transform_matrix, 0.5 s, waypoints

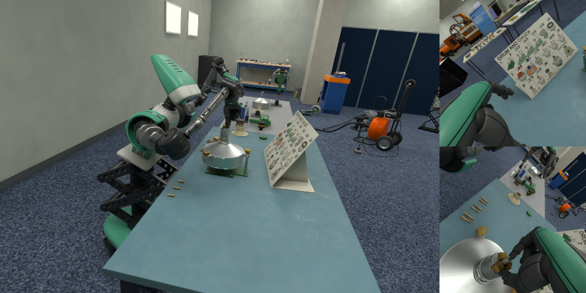R 471 -89 243, 2 2 -100, 3 100 2, 11, tips 15 28 124, 15 66 125, 6 43 74, -10 40 66, -21 39 60. L 416 303 311, 12 -13 -98, -97 19 -14, 96, tips 15 10 123, 24 -104 125, 6 -104 125, -10 -40 66, -21 -39 60. Base. Camera 651 -1261 598, -17 91 -37, 97 21 8
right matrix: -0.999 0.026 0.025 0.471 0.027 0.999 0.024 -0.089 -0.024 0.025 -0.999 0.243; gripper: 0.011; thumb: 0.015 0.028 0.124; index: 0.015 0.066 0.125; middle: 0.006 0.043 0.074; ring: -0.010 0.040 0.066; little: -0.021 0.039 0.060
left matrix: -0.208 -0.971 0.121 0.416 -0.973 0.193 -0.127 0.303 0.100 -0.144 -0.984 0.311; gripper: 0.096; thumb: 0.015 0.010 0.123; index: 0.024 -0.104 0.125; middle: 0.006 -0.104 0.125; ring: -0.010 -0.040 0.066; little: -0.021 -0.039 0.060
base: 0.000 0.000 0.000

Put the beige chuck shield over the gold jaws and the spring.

right matrix: -0.998 0.053 0.025 0.471 0.053 0.998 0.025 -0.091 -0.024 0.026 -0.999 0.293; index: 0.015 0.065 0.126; ring: -0.010 0.040 0.065
left matrix: -0.148 -0.985 0.091 0.430 -0.985 0.138 -0.099 0.364 0.085 -0.105 -0.991 0.258; gripper: 0.072; thumb: 0.015 -0.005 0.124; index: 0.023 -0.091 0.125; middle: 0.007 -0.092 0.125; little: -0.021 -0.039 0.059
